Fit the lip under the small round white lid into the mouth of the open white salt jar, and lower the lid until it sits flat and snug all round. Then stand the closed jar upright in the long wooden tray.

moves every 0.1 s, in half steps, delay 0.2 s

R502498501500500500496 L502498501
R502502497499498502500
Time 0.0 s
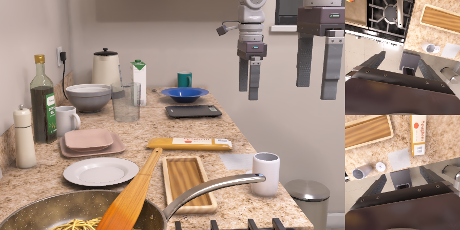C515 R551562547500600500492500600110e609469559 L565539445500600500492500600110e626461463

R505508489499496506485
R505516473498490515500
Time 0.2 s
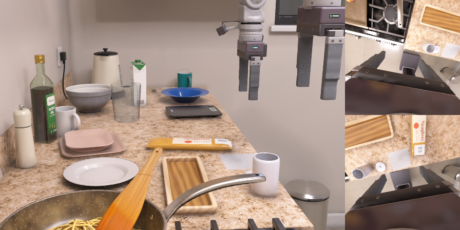C515 R551562547500600500492500600106e609469559 L565539445500600500492500600110e626461463

R505526458495486523488 L504498500
R507534448493482526500
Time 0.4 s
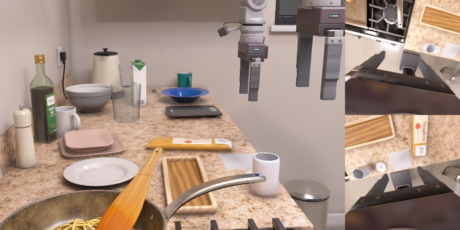C515 R551564546497600499490500599095e609468559 L565539445500600500492500600110e625461463

R507538440491480530487
R505540439491478532500
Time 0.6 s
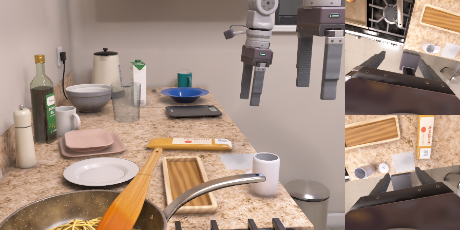C515 R551566542491600498486501599083e612466557 L565539445500600500492500600110e626461463

R506540442491480532487
R505538444490480531500
